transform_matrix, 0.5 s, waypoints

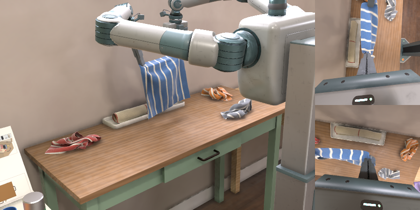R 692 -75 1202, 9 0 -100, -1 -100 0, 3. L 692 139 1202, 2 -33 -94, -98 -20 5, 2. Base. Camera -717 1181 1622, 73 -59 -34, -64 -77 -4
right matrix: 0.996 -0.008 0.086 0.692 -0.008 -1.000 0.000 -0.075 0.086 0.000 -0.996 1.202; gripper: 0.003
left matrix: 0.204 -0.979 0.019 0.692 -0.922 -0.199 -0.332 0.139 0.328 0.050 -0.943 1.202; gripper: 0.002
base: 0.000 0.000 0.000

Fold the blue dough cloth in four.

right matrix: 0.997 -0.012 0.078 0.695 -0.012 -1.000 -0.001 -0.076 0.078 0.000 -0.997 1.196; gripper: 0.002
left matrix: -0.165 -0.986 0.038 0.696 -0.957 0.151 -0.246 0.138 0.237 -0.077 -0.969 1.196
